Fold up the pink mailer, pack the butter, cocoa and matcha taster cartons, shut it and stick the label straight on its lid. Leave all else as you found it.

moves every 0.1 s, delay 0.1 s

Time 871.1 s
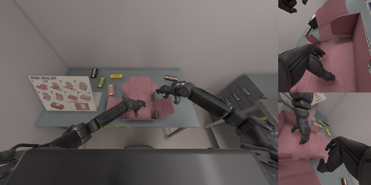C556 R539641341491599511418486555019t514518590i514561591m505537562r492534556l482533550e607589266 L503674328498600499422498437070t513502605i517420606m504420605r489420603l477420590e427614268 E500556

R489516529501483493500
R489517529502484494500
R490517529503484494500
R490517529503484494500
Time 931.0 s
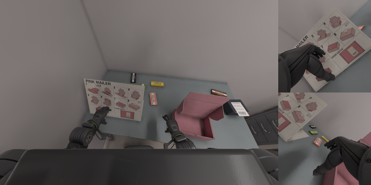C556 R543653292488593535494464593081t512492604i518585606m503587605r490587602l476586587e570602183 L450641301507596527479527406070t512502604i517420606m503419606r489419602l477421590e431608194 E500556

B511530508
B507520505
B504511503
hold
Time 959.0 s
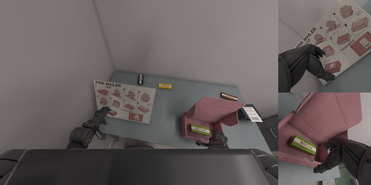C556 R607649269530595499557483580071t513497605i518581606m504581606r490581602l477579590e566596179 L449640301506596527478528406070t512502604i517420606m503419606r489419602l477421590e427608195 E500556

hold
B499496500
B499488499
B498480499
R504502500500500500500 B497472499
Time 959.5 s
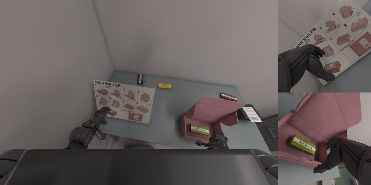C556 R607649269531595498557483580071t513497605i518581606m504581606r490581602l477579590e567596179 L450641301507596527479528406070t512502604i517420606m503419606r489419602l477421590e429608195 E500556

B495464498
B494456497
B494451497
R501500500 B494446497
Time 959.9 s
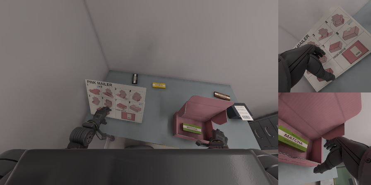C556 R607649269531595498557483580071t513497605i518581606m504581606r490581602l477579590e566596179 L450640301506596527478527406070t512502604i517420606m503419606r489419602l477421590e428608195 E500556

B493441497
B492437497
B492436497
B492435496
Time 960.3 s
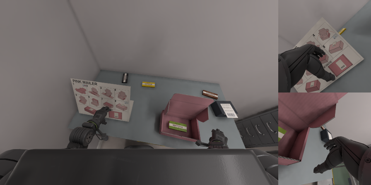C556 R607649269531595498557483580071t513497605i518581606m504581606r490581602l477579590e569596178 L449640301506596527478527406070t512502604i517420606m503419606r489419602l477421590e431608195 E500556

B491434496
B492435497
B492437497
B493441497
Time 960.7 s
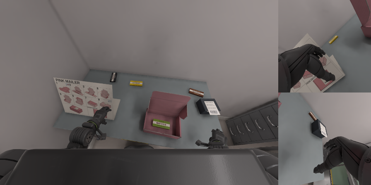C556 R607649269531595498557483580071t513497605i518581606m504581606r490581602l477579590e565596179 L449640301506596527478528406070t512502604i517420606m503419606r489419602l477421590e427608196 E500556

B493445497
B494450497
B495456497
B496463498
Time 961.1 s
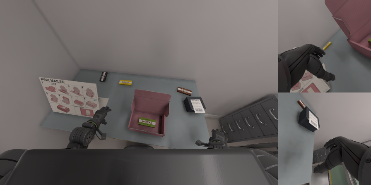C556 R606649269531595498557483580071t513497605i518581606m504581606r490581602l477579590e564596179 L449640301506596527478527406070t512502604i517420606m503419606r489419602l477421590e426608195 E500556

B496471499
B497479499
B498487499
hold
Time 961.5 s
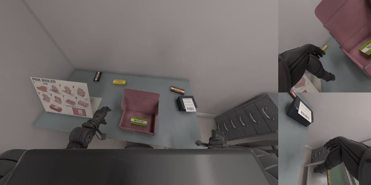C556 R606649269531595498557483580071t513497605i518581606m504581606r490581602l477579590e564596179 L448640301506596527478527406070t512502604i517420606m503419606r489419602l477421590e426608196 E500556

hold
R498499503t500499500i500501500m500502500r500502500l499504498 B500500500
R500500513500497502500t500495499i500505499m500506499r500506500l499506497
R502502525500495504500i500505499
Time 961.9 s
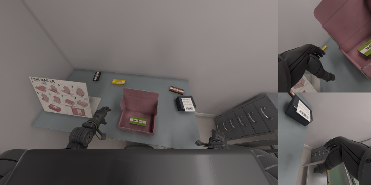C556 R607649269531595498557483580073t513497605i518582606m504582606r489583602l477580590e567596179 L449640301506596527479528406070t512502604i517420606m503419606r489419602l477421590e428608195 E500556

R501503542501491507500i500504500m500504500
R499502555501489509500l499504498
R496501563500488510500
R495500566500488510500e549514554
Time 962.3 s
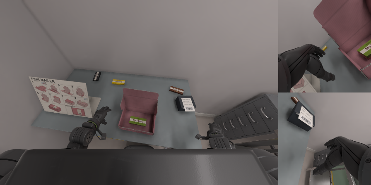C556 R606650281525597501552486584081t513493604i518587605m504587605r489587602l477583589e575600187 L449640301506596527478528406070t512502604i517420606m503419606r489419602l477421590e427608196 E500556

R495500567500489510500
R495500567500490510500
R494499567500491510500l500502499
R493499567500493509500
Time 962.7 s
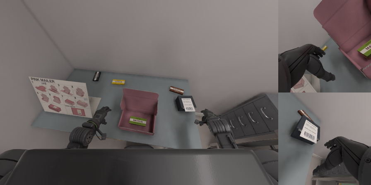C556 R605651305512599503541492591081t513492604i518586605m504587605r489587602l476584588e592606210 L449640301506596527478527406070t512502604i517420606m503419606r489419602l477421590e427608195 E500556

R492499567500494508500
R491499567500495508500
R489498567500497507500
R488498566501499506500
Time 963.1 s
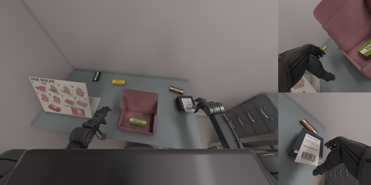C556 R602651325503600503535496593081t513492604i518586605m504587605r489587602l476586587e596608227 L449640301506596527478527406070t512502604i517420606m503419606r489419602l477421590e427608195 E500556

R486498566501501505500
R485499565501502505500
R484502565501503504500
R484507564501503504500
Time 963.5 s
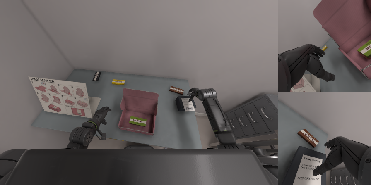C556 R599651347496600503535499593081t513492604i518586605m504587605r489587602l476586587e593610249 L449640301506596527478527406070t512502604i517420606m503419606r489419602l477421590e427608195 E500556

R484517561501503503500
R485526556501503503500
R487534544
R490538532501502501500
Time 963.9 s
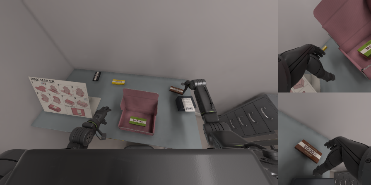C556 R595656368492600503539501592081t513492604i518586605m504587605r489587602l476586587e584607270 L449640301506596527479527406070t512502604i517420606m503419606r489419602l477421590e427608195 E500556

R493537518
R495532508
R496522502
hold
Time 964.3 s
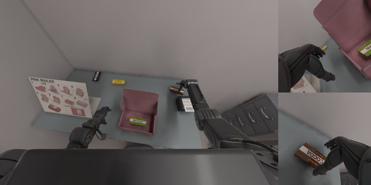C556 R593669376490599503540501591081t513492604i518586605m504587605r489587602l476586587e576602283 L449640301506596527479527406070t512502604i517420606m503419606r489419602l477421590e427608194 E500556

hold
hold
hold
hold
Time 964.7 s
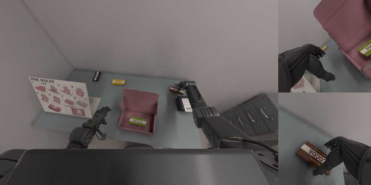C556 R592671377491599504540500591081t513492604i518586605m504587605r489587602l476586587e575601284 L449640301506596527478527406070t512502604i517420606m503419606r489419602l477421590e427608194 E500556

hold
R500499498
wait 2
R500498498
hold
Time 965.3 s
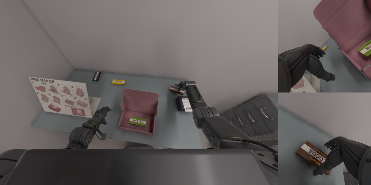C556 R592671376491599504540500591081t513492604i518586605m504587605r489587602l476586587e575602284 L449640301506596527478527406070t512502604i517420606m503419606r489419602l477421590e427608195 E500556

hold
hold
R500506499t500505501i500498500m500498500r500498500l500498501
R501512499t500511501i500493500m500492500r500492500l500494503
R500516499t500514500i500489500m500489500r500489500l500491504
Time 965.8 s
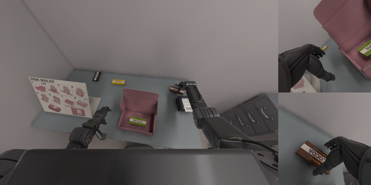C556 R592671376491599504540500591080t513493604i518586605m504587605r489587602l476585587e575602284 L449640301506596527478527406070t512502604i517420606m503419606r489419602l477421590e427608195 E500556

R500514499t499511500i500489500m500489500r500489500l500491503
R499510499t499510500i500489500m500488500r500489500l501490502
R499506498i500490500m500489500r500490500
R500503498t500501500i500501500m500498500r500495500l500494500
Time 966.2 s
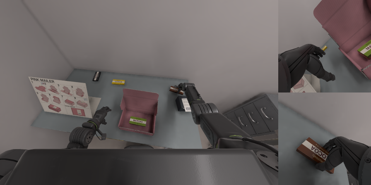C556 R593676376490599504540500591053t512507605i518573606m504573606r490573602l477573592e573599288 L449640301506596527478527406070t512502604i517420606m503419606r489419602l477421590e427608194 E500556

Rt501511499i500498500r500500499l500498500
Rt501521497i499494499m500499499r500499500
Rt501527495i499489499m500496499
Rt501524496i500488499m500494499
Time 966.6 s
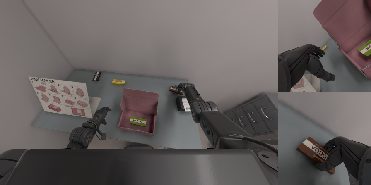C556 R593677376491599504540500591051t513509605i518572605m504572605r489571602l477569592e573598289 L449640301506596527478527406070t512502604i517420606m503419606r489419602l477421590e427608195 E500556

Rt500524496i500486499m500492499l500498500
hold
Rl500499500
R500496499
R500491499
R500479499
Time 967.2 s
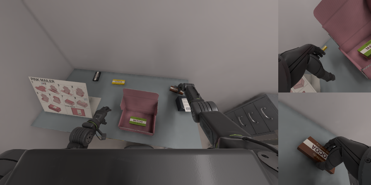C556 R593677376491600504540500591049t513510605i518572605m503572605r489571602l477568592e573598289 L449640301506596527478527406070t512502604i517420606m503419606r489419602l477421590e427608195 E500556

R499467498
R497452495501500500500
R494442489502499498500
R487442477502499496500
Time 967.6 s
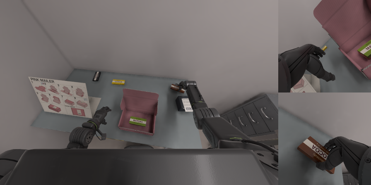C556 R593668376491600504541500591049t513510605i518572605m503572605r489572602l477568592e576603281 L449640301506596527478527406070t512502604i517420606m503419606r489419602l477421590e427608194 E500556

R479450464503499494500
R472467451504498492500e511524445
R468483443505497490500t499523495e507523439
R465495438506495490500e505520436
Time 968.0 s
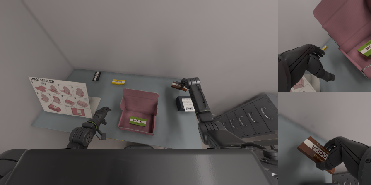C556 R586650364499600508539493592049t513510605i518572605m503572605r489572602l477568592e582613261 L449640301506596527478527406070t512502604i517420606m503419606r489419602l477421590e427608195 E500556

R465499437507492491500
R465500436507488493500
R465499436507484495500
R465497436507481497500
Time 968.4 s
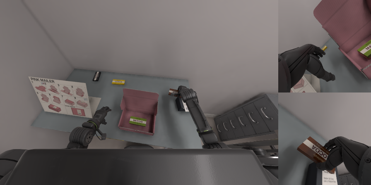C556 R576649347508598516531483593049t512510604i518572605m503572605r489572602l477568592e583616245 L449640301506596527478527406070t512502604i517420606m503419606r489419602l477421590e427608195 E500556

R467495437507480498500
R470494441506480499500
R473495448506481499500
R478496457505483500500
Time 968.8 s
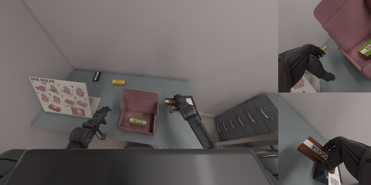C556 R565648327507596526510474596049t512510604i518572605m503572605r489572602l477568592e587614223 L449640301506596527478527406070t512502604i517420606m503419606r489419602l477421590e427608195 E500556

R482496466504485501500
R489498478
R494499489
hold
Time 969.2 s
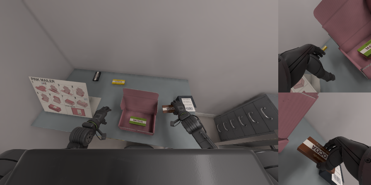C556 R558646315502595531493469595049t512510604i518572605m503572605r489572602l477568592e592607211 L449640301506596527478527406070t512502604i517420606m503419606r489419602l477421590e427608195 E500556

hold
hold
Rt502524496
hold
R500500500
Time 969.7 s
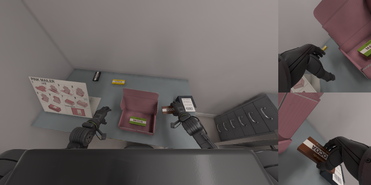C556 R558647314502595531492469595049t512510604i518572605m503572605r489572602l477568592e592607211 L449640301506596527478527406070t512502604i517420606m503419606r489419602l477421590e427608195 E500556

R500500501
hold
hold
hold
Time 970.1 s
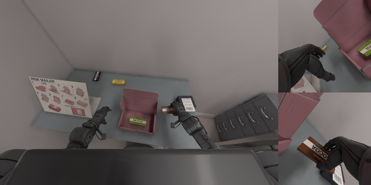C556 R558647314502595531492469595049t512510604i518572605m503572605r489572602l477568592e592607211 L449640301506596527478527406070t512502604i517420606m503419606r489419602l477421590e427608195 E500556

B499500499
B493504495
B481512486
B469521476
